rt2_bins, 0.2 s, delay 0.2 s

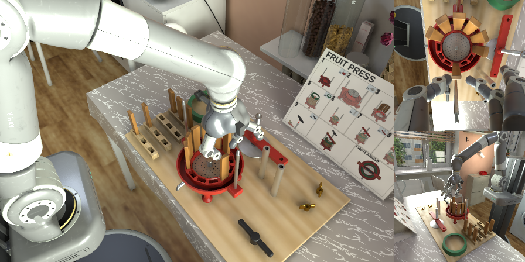R 524 -23 221, 6 2 -100, 98 21 6, 31, tips 0 -30 175, 30 98 175, 0 25 178, -30 98 174. Camera 265 -472 899, 24 60 -76, 90 -42 -5

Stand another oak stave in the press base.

0 144 166 128 128 127 128 192 128 128 128 128 133 124 128 128 128 128 131 126
